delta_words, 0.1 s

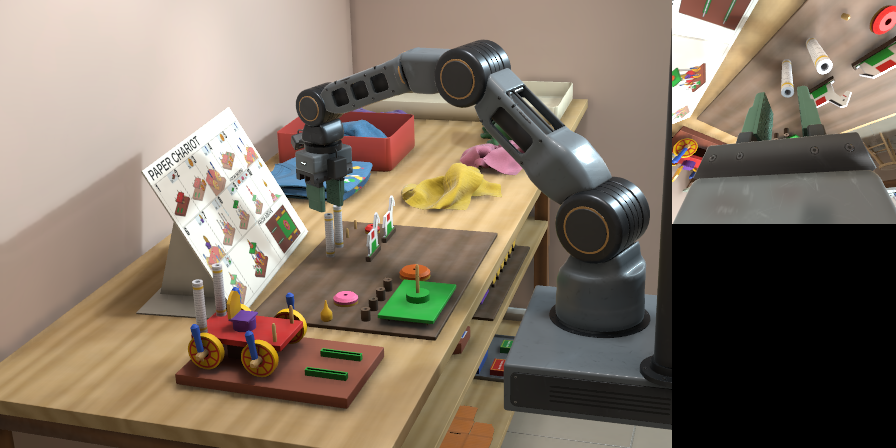R -54 694 1994, -1 100 1, 76 0 65, 33. Base. Camera 815, -2 35 94, 100 5 0

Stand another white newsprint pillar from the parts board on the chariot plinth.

R right 2 down 3 away 4 tipaway 0 B500500500
